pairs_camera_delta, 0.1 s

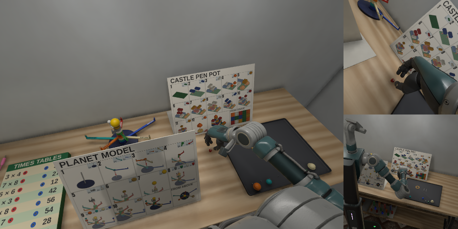R 180 136 729, 1 64 76, -62 -60 51, 18, tips 15 30 124, 24 63 125, 6 63 125, -10 40 66, -21 39 60. Base. Head -24 50. Camera 706, 0 -64 -77

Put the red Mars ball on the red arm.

position x=+0 y=+3 z=+2 thumb thumb_x=+0 thumb_y=-1 thumb_z=+0 index index_x=+0 index_y=+0 index_z=+0 middle middle_x=+0 middle_y=+0 middle_z=+0 ring ring_x=+0 ring_y=+0 ring_z=+0 little little_x=+0 little_y=+0 little_z=+0 | base forward=+0 left=+0 turn_left=+0.0
